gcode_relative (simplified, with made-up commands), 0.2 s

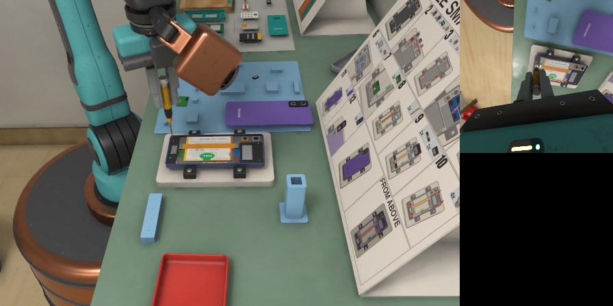R 360 -209 979, 0 1 -100, 71 70 1, 15. Camera 679 -702 1364, -30 69 -66, 93 37 -3

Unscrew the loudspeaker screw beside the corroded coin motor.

G91 G1 X0.3 Y0.4 Z0.0 A-0.3 B0.2 C-23.6 S0.0
